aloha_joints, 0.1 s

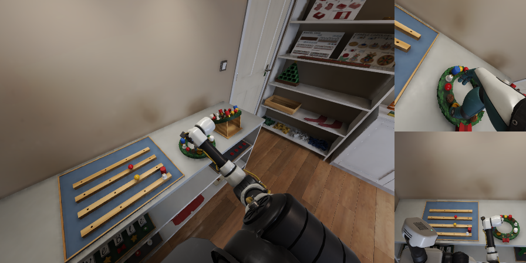R joints 16 35 104 24 -81 21, 506 -423 924, 0 0 -100, 97 -25 1, 67, tips 15 5 124, 24 88 125, 7 88 125, -10 40 65, -21 39 59. Torso joints 359. Base. Camera 70 -63 1473, 58 -53 -63, -66 -75 2
[0.282, 0.616, 1.817, 0.418, -1.416, 0.368, 0.70, 0.015, 0.005, 0.124, 0.024, 0.088, 0.125, 0.007, 0.088, 0.125, -0.010, 0.040, 0.065, -0.021, 0.039, 0.059, 0.359, 0.000, 0.000, 0.000]

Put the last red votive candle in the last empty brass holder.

[0.297, 0.485, 1.894, 0.392, -1.488, 0.220, 0.71, 0.015, 0.005, 0.124, 0.024, 0.088, 0.125, 0.007, 0.088, 0.125, -0.010, 0.040, 0.066, -0.021, 0.039, 0.059, 0.359, 0.000, 0.000, 0.000]
